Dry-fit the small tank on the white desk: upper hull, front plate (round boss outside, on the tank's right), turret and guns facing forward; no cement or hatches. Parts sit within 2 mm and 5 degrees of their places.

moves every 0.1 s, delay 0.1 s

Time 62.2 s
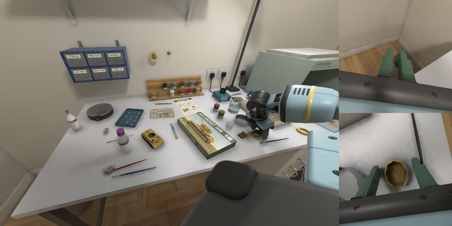C534 R616609360546588508517500401054e632534296 L380568263419542540544499590011e427612204 E455535

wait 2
R500500500500500500494
R500499500
R500492500
R500483500
R500475500
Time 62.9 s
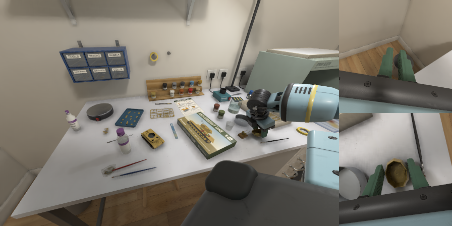C534 R616606360546588508517500401044e632534296 L380568263419542540544499590011e427612204 E455535

R500468500
R501459499e503498492
R501452500e502498494
R500455500e501493495
R500463499e498485497
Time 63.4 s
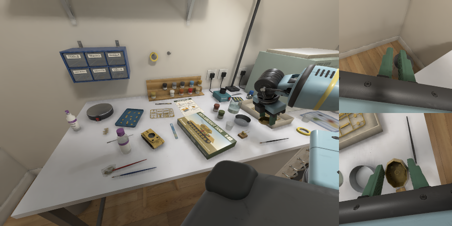C534 R616585360546589508517501401044e633532292 L380568263419542540544499590011e427612204 E455535

R500473500e497482498
R501482500e497484498
R501491501e498490499
hold
hold
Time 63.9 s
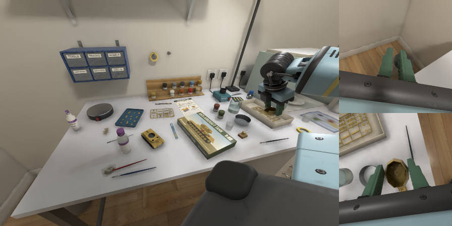C534 R616574360546588508517500401044e632525291 L380568263419542540544499590011e427612204 E455535

hold
R488501498499495501500e498494500
R474501497498488502500e496490502
R460501496496482504500
R448502495495477505500
R441503494496473505500
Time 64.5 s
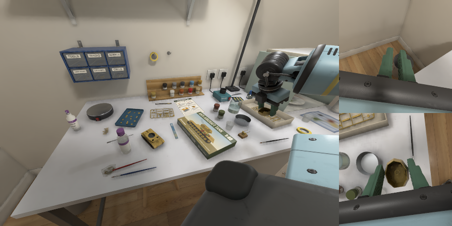C534 R606574359542590512533498405044e631522293 L380568263419542540544499590011e427612204 E455535

R438503493496471504500
R436502493497471504500e490516528
R436502494498471504500e486519532
R436502494498470504500e482520534
R436503493499470503500e477523537
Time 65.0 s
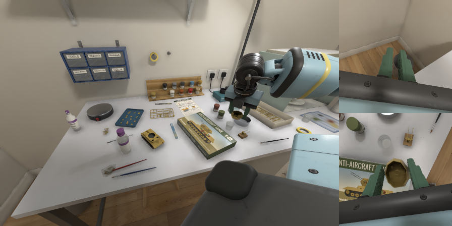C534 R572576356525594524577496436044e626529306 L380568263419542540544499590011e427612204 E455535

R437502493500471503500e473527538
R436502492500470503500
R436502492501470503500
R436502493502470502500
R436501493503470502500e452526531
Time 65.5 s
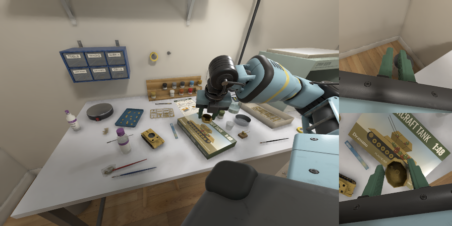C534 R536577352503595532599501488044e609544327 L380568263419542540544499590011e427612204 E455535

R436502492504471502500e452522526
R436501491505470502500e451519521
R437502491505470502500e452517516
R440505493506472502500e456514511
R447512495506476502500
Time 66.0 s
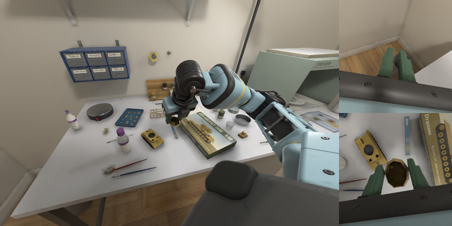C534 R501578347481592534590502544044e581557341 L380568263419542540544499590011e427612204 E455535

R463523498504484501500
R479533501502492501500
R492530503501497501500
R498521503
R500510501
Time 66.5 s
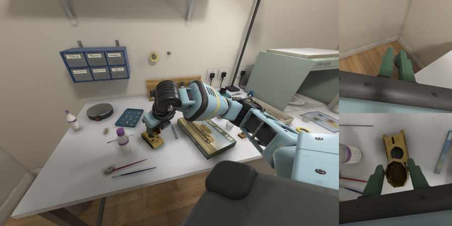C534 R483590346471590533575500566044e571565342 L380568263419542540544499590011e427612204 E455535

R500503500
hold
hold
R496504507503500496500
R491508513506500493500
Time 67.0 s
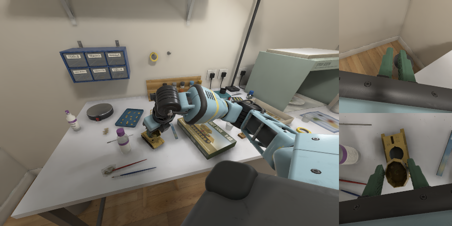C534 R483593347471590534575499566044e572566341 L380568263419542540544499590011e427612204 E455535

R488510516508500491500
R488509515508500491500
R491509511506500494500
R495508507504500497500
R499505503
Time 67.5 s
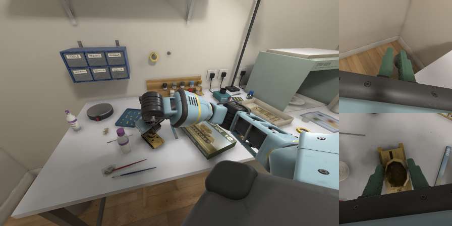C534 R478598354484588544573481565044e561568342 L380568263419542540544499590011e427612204 E455535

hold
R500500500
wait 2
R500502499500499500500
R500504499
hold
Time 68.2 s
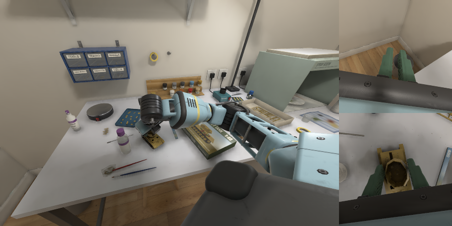C534 R477600355484588545573480566044e560568342 L380568263419542540544499590011e427612204 E455535

R500502500
hold
R500501500
R500501499
R500502499
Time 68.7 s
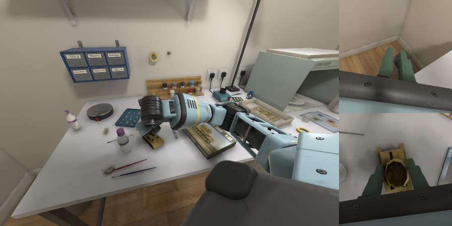C534 R477601355484588545573480566044e560569342 L380568263419542540544499590011e427612204 E455535

hold
R500500500
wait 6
R500499500
R499499500
hold
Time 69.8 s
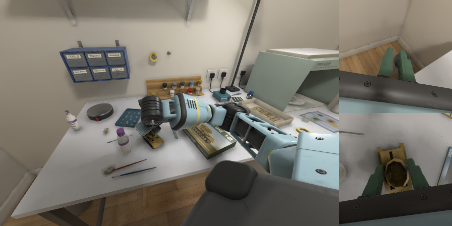C534 R477601354484588545573480566044e560569342 L380568263419542540544499590011e427612204 E455535

R499500499
hold
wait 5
R499500500
hold
hold
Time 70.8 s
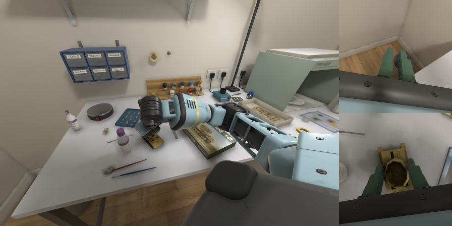C534 R477601354484588545573480566044e560569342 L380568263419542540544499590011e427612204 E455535

R500500499
hold
hold
hold
R500500500500500500510
R500500500500500500503
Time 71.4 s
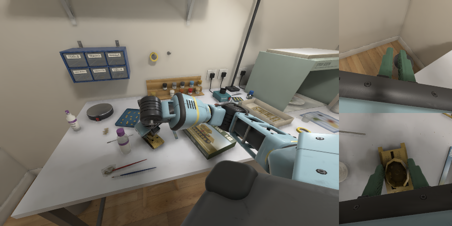C534 R477601354484588545573480566044e560569342 L380568263419542540544499590011e427612204 E455535

hold
hold
R500499500500500500513
R500498499
R501494497
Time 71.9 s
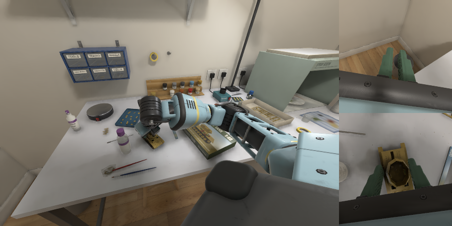C534 R477601354484588545573480566047e560569342 L380568263419542540544499590011e427612204 E455535

R503490495
R505486494497500503500
R507484495492500509500
R508486496491500511500
R507490498492500509500
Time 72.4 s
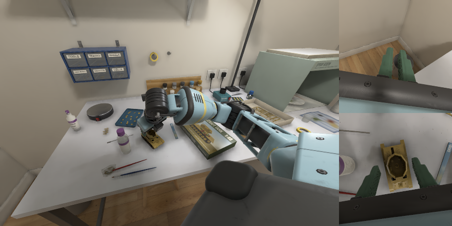C534 R479594351476589539574491567060e563567342 L380568263419542540544499590011e427612204 E455535

R504495499495500505500
R501498500498500502500
R500499500
hold
hold
R500487500
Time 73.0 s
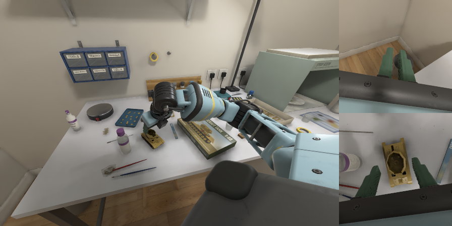C534 R481592351470589533574500567060e570566342 L380568263419542540544499590011e427612204 E455535

R503475500500499500520
R518472502500494499500
R536477504500489498500
R550488506499486498500
R556499507499484498500
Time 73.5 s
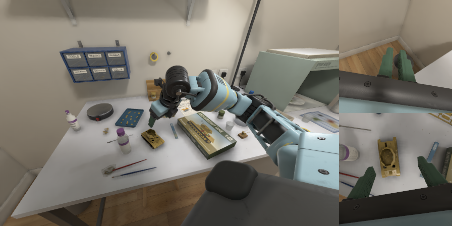C534 R491580352468590530566499575080e577560341 L380568263419542540544499590011e427612204 E455535

R558504508500483498500
R558504507500483498500
R558503506499483498500
R559503507499483497500e547455454
R560504508500483497500e536464455
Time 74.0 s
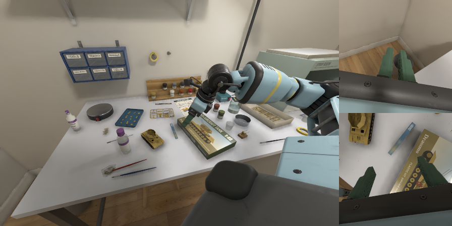C534 R523582356464592518539498592080e613541323 L380568263419542540544499590011e427612204 E455535

R559504508500483498500e527472459
R559504507499483498500e521481464
R559504507499483497500e516490471
R560505507500483497500
R560505507500482497500
